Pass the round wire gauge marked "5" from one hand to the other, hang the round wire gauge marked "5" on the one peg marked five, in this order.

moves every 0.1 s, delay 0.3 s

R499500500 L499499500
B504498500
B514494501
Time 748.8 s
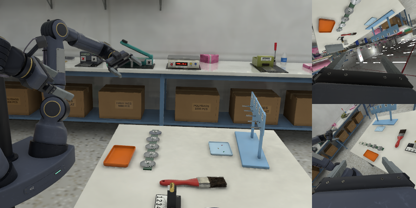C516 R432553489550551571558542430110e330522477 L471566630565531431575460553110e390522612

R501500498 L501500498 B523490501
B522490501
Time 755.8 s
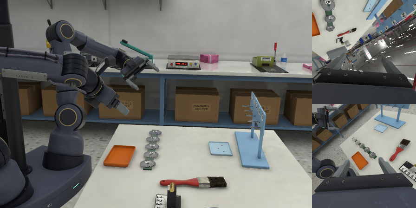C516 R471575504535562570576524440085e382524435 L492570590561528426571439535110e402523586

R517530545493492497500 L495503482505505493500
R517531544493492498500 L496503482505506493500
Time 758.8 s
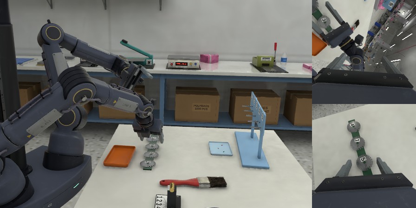C516 R498634573517581556596500471077e444554484 L488575566549529418551414500110e392526588

R499499499
R499499499500500500469
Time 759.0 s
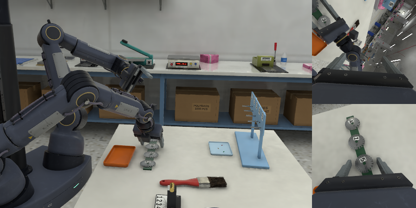C516 R498637573517581557596500471077e445556484 L488575566549529418551414500110e392526588

hold
hold
hold
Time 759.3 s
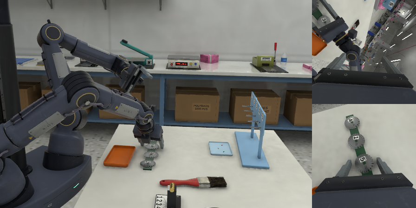C516 R498638573517581556596500471077e445556484 L488575566549529418551414500110e392526588

hold
hold
hold
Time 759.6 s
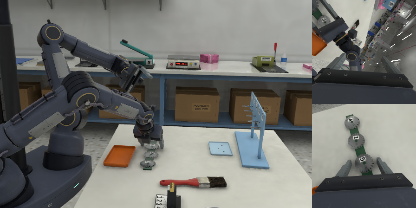C516 R498638573517581556596500471065e445556484 L488575566549529418551414500110e392526588

hold
R499490498 L497501493502502497500
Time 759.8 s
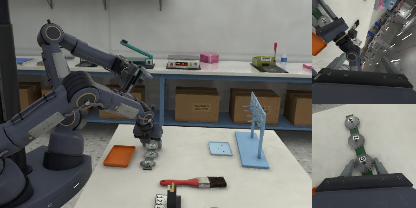C516 R498638573517581556596500471058e445556484 L488575566549529418551414500110e392526588

R498481495e497493492 L495504485504505494495
R497471488502501502500 L492506476507508491500
R495468479504503505500 L490508470509509488492
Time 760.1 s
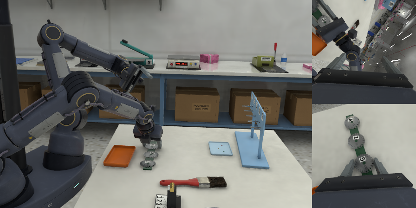C516 R498637573517581556596500471058e444555484 L488575565549529418550413499110e392526588

R493469472507505508500 L490508467510510487500
R492471468509507511500 L490509466510511486489
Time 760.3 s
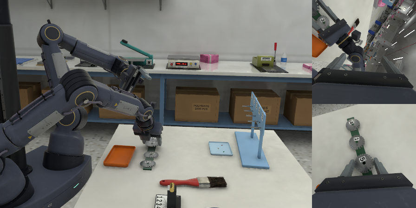C516 R498631571517580557595501470058e443553481 L487577561546530417545411492110e391527589

R492476464510507512500 L491509467509511486500
R492480464510507512500 L491508468509510487497
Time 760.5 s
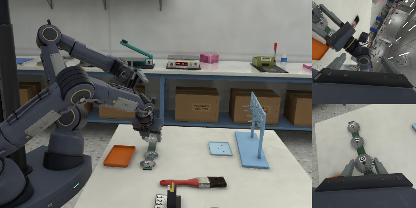C516 R497624565515578560594507467058e442549474 L485578554543532416535408483102e389528590

R492482463510507512500 L491508467510510487500
R491484462509507513500 L492508468510510487497
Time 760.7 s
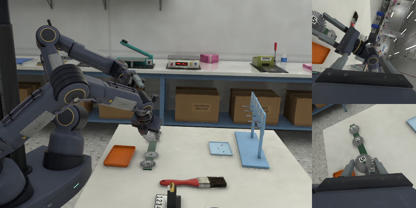C516 R495619558512575565591518463058e440547465 L483581547540534415524406474098e389529591

R491485461509507512500e490502457 L492509467510511487500
R491486460510507512500e488504457 L492508467509511487496
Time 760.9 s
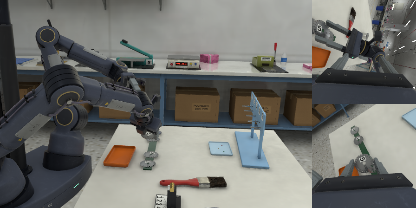C516 R494616550509571570587528460058e439547456 L482582540537536414513407466095e388529593

R492487459510508512500e486504459 L493508467509511487500
R492488460510507512500 L493508467510510487497
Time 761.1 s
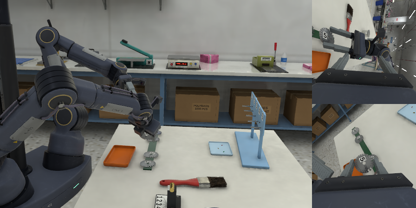C516 R492613542507568573582538457058e436547447 L480584533533539414501409459092e390530595

R492489460510507512500 L493508467510510486500
R492489460510507512500 L493508467510511486497
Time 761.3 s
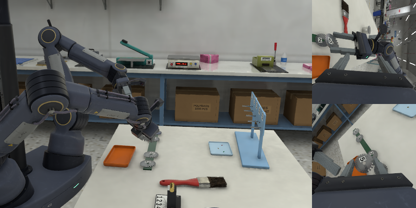C516 R491610534505562578576548456058e433547438 L479586527530542414489412454088e393529596

R492490459510508512500 L494508467509511486500
R492490460510507512500 L495508468509510487497
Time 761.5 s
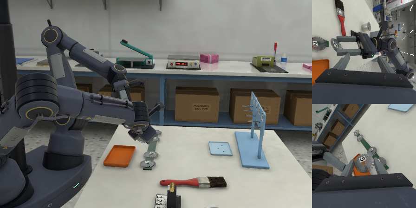C516 R490608526505557582569558456058e430548431 L478588520529545415477417448085e396529597

R490488460511506513500 L496509469510510487500
R490487459512506513500 L497510469510510487500
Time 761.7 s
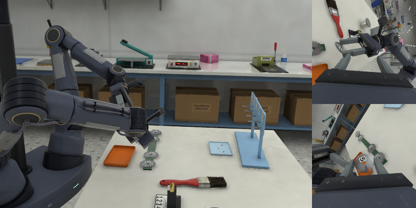C516 R489607517505552585561566456058e425549425 L477589512526548416465424446080e400528598

R490486458512506512500e477508474 L498512469510510487500
R490484458513506512500e477509475 L499514470511509488500
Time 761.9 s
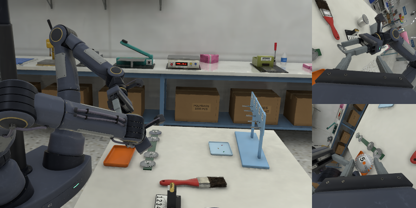C516 R487606509506548588552573457058e421549420 L476590506524551417453431444076e405527597

R489484459514505512500 L498514469511509488500
R492492458511507512500 L498509468510510487500
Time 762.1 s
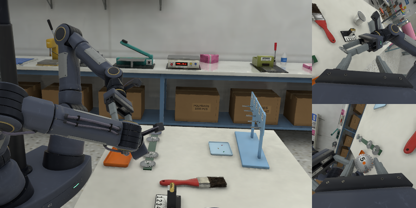C516 R486605500508543590543580458058e417550415 L475592499523554419442441444077e411526596

R493494459510507512500 L497507469509510487500
R494495459509507512500 L497506469509510487500
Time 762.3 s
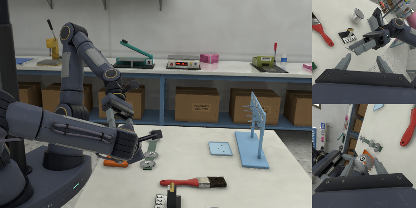C516 R484601491508534594534587465058e411551410 L475595492523559422434451444078e418524592

R494495459509507512500 L497505468509511487500
R494495461509507511500e484506488 L498505469509510487500
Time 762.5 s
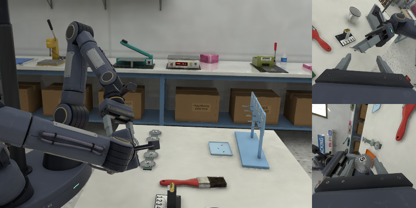C516 R483600483511528595524592470058e407552407 L474597485523562425425462446078e425523588

R494495465509506510500 L498505473508509488500
R495497471508505509500 L498504477507507490500
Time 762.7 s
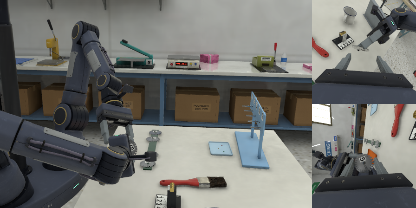C516 R482599474513523596514596475058e404553405 L474598478523565427418472450078e432523584

R496498478505504507500 L499503484505506493500
R497498485503503504500 L500502489503504495500
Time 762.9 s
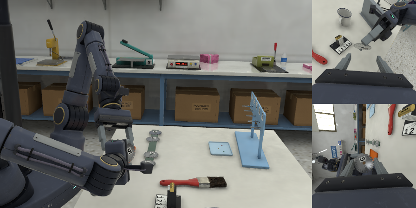C516 R480598466516518597506598481058e400554403 L474599472524567429413483454078e436522578

R498498493502502502500 L500501495502502497500
hold
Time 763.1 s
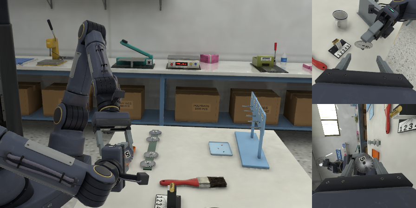C516 R480598461519514597500599485058e399554402 L473600468524569431410489458078e438522574

hold
R500499501
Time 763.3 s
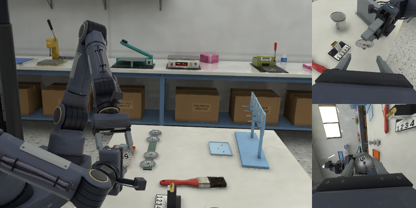C516 R479597458520513597498599487058e398554401 L474601467525569432409492459078e439521572

hold
hold
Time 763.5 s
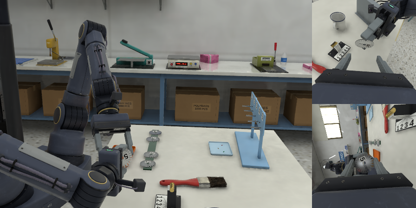C516 R479597459520513597498599487058e398554401 L474601467525569432409492459078e439521572

R500500502 L500500502
L500500503
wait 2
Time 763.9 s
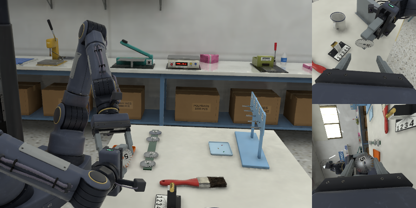C516 R480597459520513597498599487058e398555401 L474601467525569432409492459078e439521572

hold
L504498491
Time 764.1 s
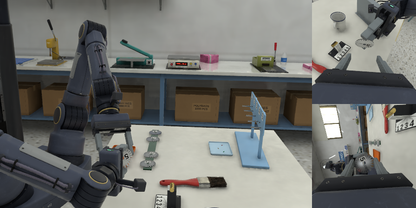C516 R480597459520513597498599487058e398555401 L474601467525569432409492459078e439521572

L509497481
L510497478500500499500
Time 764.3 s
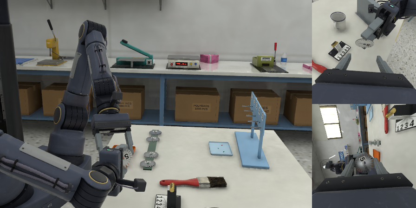C516 R480597459520513597498599487058e398555401 L474601467525569432409492459078e439521572

L508497482
L506496487
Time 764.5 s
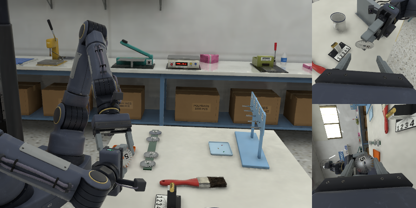C516 R480597459520513597498599487058e398555401 L476600463525569432409492459078e441522569

L504497491
hold
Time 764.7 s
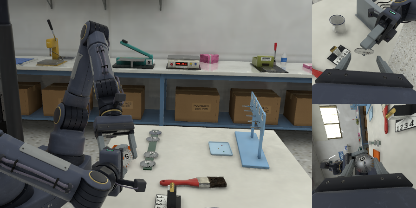C516 R480598459520513597498599487058e398555401 L477600459525569432409493459078e442522565

L500499500
hold
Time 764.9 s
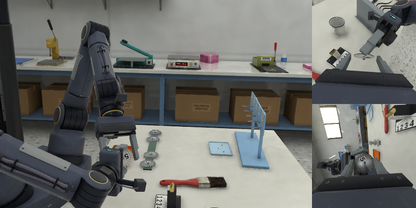C516 R480597459520513597498599487058e398555401 L479599457525569432409493459078e443522563

L500500501500500500468
hold
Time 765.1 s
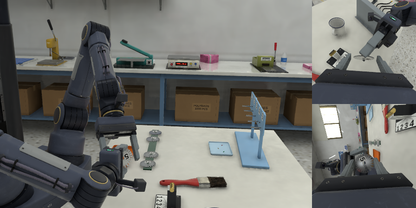C516 R480597459520513597498599487058e398555401 L479599457525569432409493459078e443522563

hold
L499499501
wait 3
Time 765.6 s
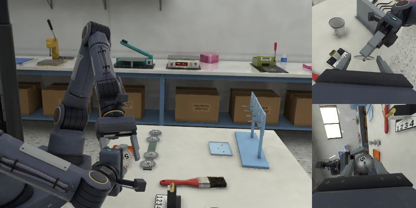C516 R480597459520513597498599487058e398555401 L479599457525569432409493459071e444522563

hold
hold
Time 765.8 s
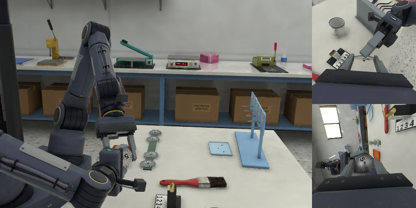C516 R480597459520513597498599487058e398555401 L479599457525569432409493459059e443522563

hold
R500499501500500500519
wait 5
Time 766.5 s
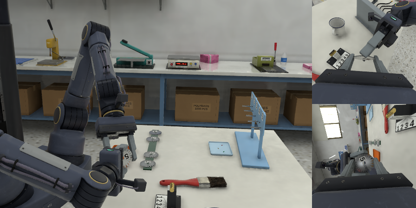C516 R480597459520513597498599487058e398555401 L479599457525569432409493459059e444522563

R500499499 L499499505
R502498494 L497499512
